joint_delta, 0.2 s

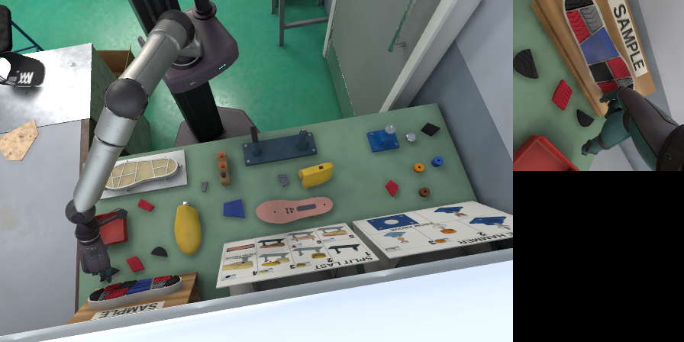R joints 45 71 -27 58 80 31 -105, 490 -592 921, -6 -34 -94, 98 -19 0, 64, tips 15 -7 124, 15 101 125, 6 44 74, -10 40 66, -22 39 60. Torso joints 780. Base. Camera 878 -188 1999, -32 15 -93, 56 83 -6

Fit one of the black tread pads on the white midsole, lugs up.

R520566485394462540579501t500500500i500500500m500500500r500500499l500500500 B500500500
